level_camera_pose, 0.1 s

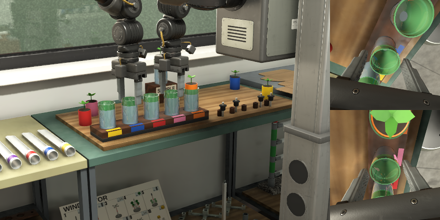R 17 396 1541, 0 100 0, 77 0 -64, 63. L -116 396 1454, 0 100 0, 75 0 -67, 63. Base. Camera 518, 0 29 96, 100 1 0
R504599635500600500577500436063 L471599614500600500575500433063 B500500500

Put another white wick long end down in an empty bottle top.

R505595635
